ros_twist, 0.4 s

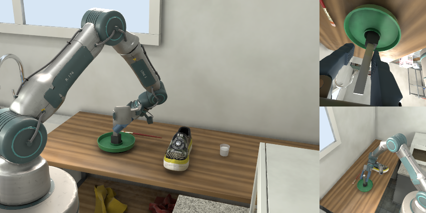R 559 26 92, -14 66 -74, -98 -21 -1, 48. Base. Camera -512 -687 692, 84 41 -36, 44 -90 3

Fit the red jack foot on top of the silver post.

twist: {linear: {x: 0.002, y: -0.047, z: 0.020}, angular: {x: 0.00, y: 0.00, z: 0.00}}
gripper: {position: 0.047}
cmd_vel: {linear: {x: 0.000, y: 0.000}, angular: {z: 0.000}}
